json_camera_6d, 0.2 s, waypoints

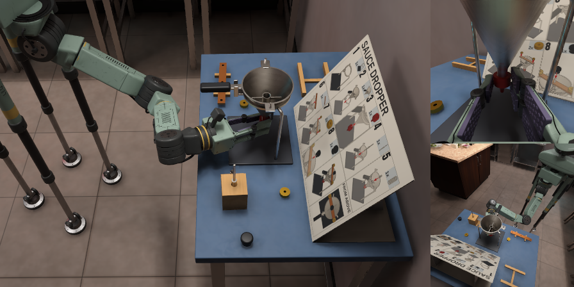R 116 -55 1172, 91 -26 31, 40 71 -58, 27. Base. Camera 1859, -3 -61 -79
{"arm": {"position": [0.116, -0.055, 1.172], "rotation": [0.072, -0.653, -0.754, 0.398, 0.712, -0.578], "gripper": 0.027}, "base": [0.000, 0.000, 0.000]}

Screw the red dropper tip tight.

{"arm": {"position": [0.115, -0.053, 1.170], "rotation": [0.067, -0.659, -0.749, 0.468, 0.684, -0.559], "gripper": 0.042}, "base": [0.000, 0.000, 0.000]}
